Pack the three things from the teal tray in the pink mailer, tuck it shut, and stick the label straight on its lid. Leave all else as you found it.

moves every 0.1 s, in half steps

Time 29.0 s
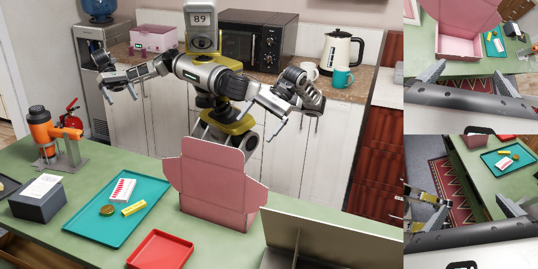C530 R420651577549566443437481425110e391664662 L539641497438566459428472563110e605651565

hold
R500494500 L500494500
R500480500e500482500 L500480500e500482500
R500466500e500466502 L500466500e500464502
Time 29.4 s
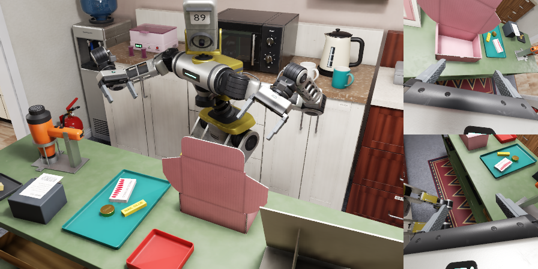C530 R420648577549565443437481425110e391662662 L539638497438566458428472563110e605649565

R500464500e502460502 L500464500e500460502
R500474500e500470502 L500472500e500470502
R500486500 L500486500
hold
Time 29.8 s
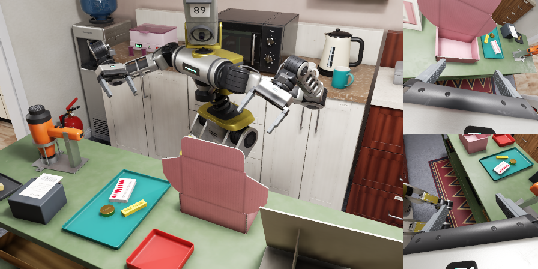C530 R420644577549566443437481425110e391656662 L539633497438566459428472563110e605643565

hold
hold
R496502502500506500500 L486502503500502500500
R490504505502514498500 L469508510498506498500
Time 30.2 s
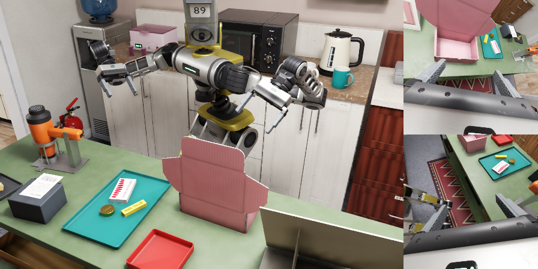C530 R419644577547566441435482427110e391656663 L537634498437566459429472564110e605643565

R483506511504524496500 L444514518496512496500
R477510514504534494500 L422520524494516494500
R473512516504538494500 L405524529493518491500
R470510518504538496500 L399526530493520491500e486482447
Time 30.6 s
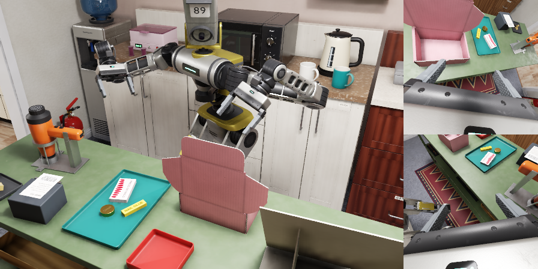C530 R414646580534566433418487445110e391656671 L519638503437568464435479573110e604640559

R472510518504538496500 L397526532494522494500e479482434
R472512518504538494500 L395526532494522494500
R470512520506538494500 L395526532493522491500
R470510520506538494500 L395526532493520491500
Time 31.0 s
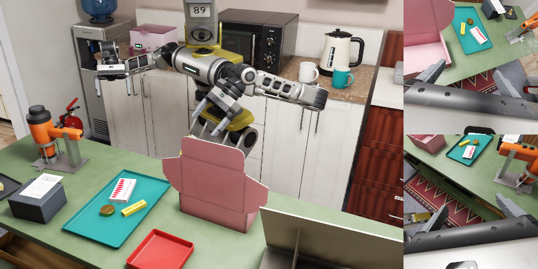C530 R408648584516568429405492470110e393655680 L497644510436571471447487584110e598634543

R472512520504538494500 L395526532493520493500
R472512520504538496500 L395526532493522493500
R472512520504538496500 L397526532493522493500
R472512520506538494500 L399526530493520491500
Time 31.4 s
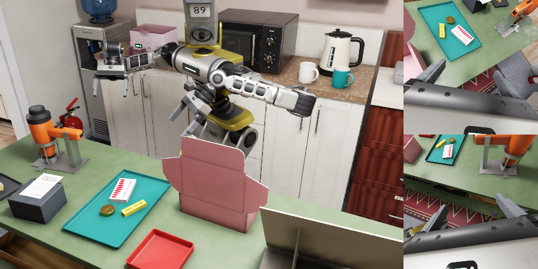C530 R402651588498570429400496498110e394653686 L474650517436573477461494592110e581629522

R472512522506538494500 L401524528495520492500
R470512522504540496500 L408522527494518494500e396492444
R472512522504538496500 L428518520494514496500
R474512522504536494500 L451510514496510498500
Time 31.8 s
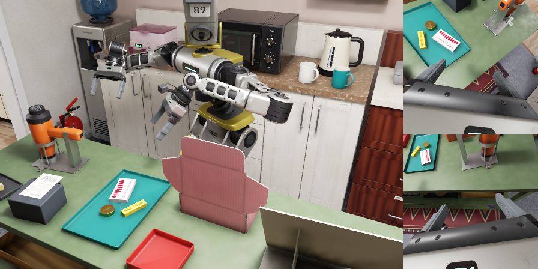C530 R395653593481573435404499527110e394651689 L456654522437576482472499596110e559628509

R478510518504532496500 L473508508498506498500
R483506515504524496500 L488502503
R489504509502514498500
R496502506502508500500 L500500500
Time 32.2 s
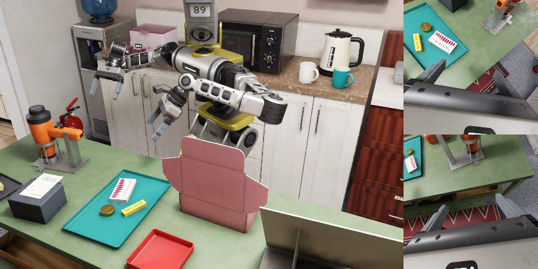C530 R392655596473575440409500542110e394651690 L454655523437576483474500596110e555628508

L500500500
R500500500
hold
hold
R505500492500504500500
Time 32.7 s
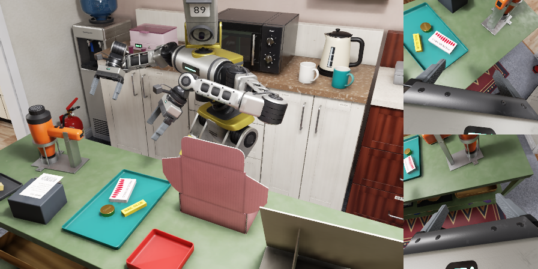C530 R392655596472575441410500543110e394651689 L454655523437576483474500596110e555628508

R513500483500508500500
R527500468500516500500
R536500455500522500500
R540498449500526500500
